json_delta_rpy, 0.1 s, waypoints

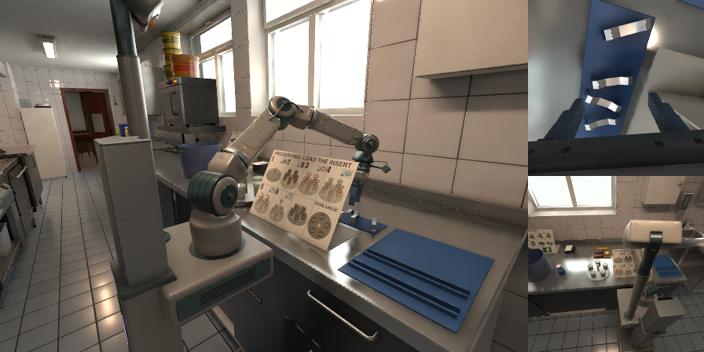R 603 -109 85, -19 3 -98, -93 -32 17, 82. Base. Camera -232 -610 429, 59 76 -25, 79 -62 -3

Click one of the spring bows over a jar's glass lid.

{"arm": {"position": {"x": -0.9, "y": -7.6, "z": -19.4}, "rotation": {"roll": -0.2, "pitch": 0.0, "yaw": -0.3}}, "base": {"forward": 0.0, "left": 0.1, "turn_left": 0.1}}
